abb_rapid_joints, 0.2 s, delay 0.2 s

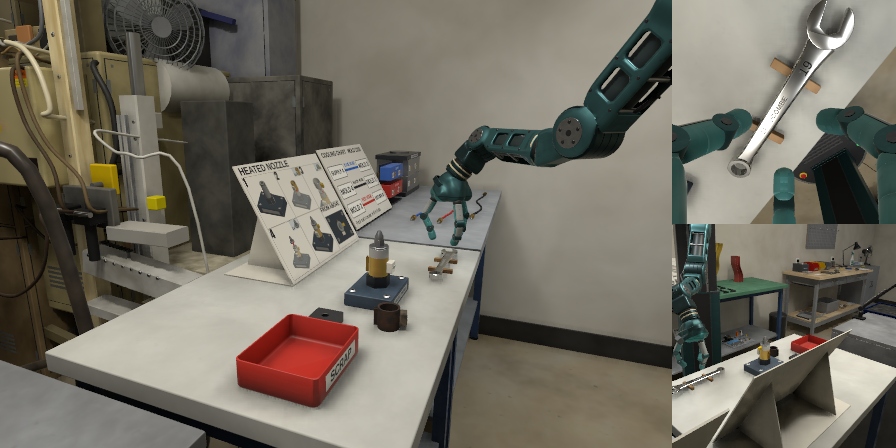R joints 25 32 59 31 -64 127, 573 -169 84, 0 0 -100, -93 -37 0, 58, tips 0 -37 153, 32 19 153, -32 19 152. Torso joints 844. Base. Camera 46 781 369, 68 -70 -24, -72 -70 0
MoveAbsJ [24.6,31.5,59.2,31.3,-64.3,126.6], vmax, fine, tool0;
g_MoveTo 58.1;
Set_thumb [0.0,-37.3,152.5];
Set_index [32.5,18.8,152.8];
Set_middle [-32.3,18.6,152.4];
Set_torso [844.2];
Set_base [0.0,0.0,0.0];

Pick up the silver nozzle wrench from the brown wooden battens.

MoveAbsJ [24.6,31.7,59.1,31.3,-64.4,126.6], vmax, fine, tool0;
g_MoveTo 58.0;
Set_thumb [0.0,-37.0,152.5];
Set_index [32.5,19.0,152.7];
Set_middle [-32.3,18.9,152.4];
Set_torso [838.1];
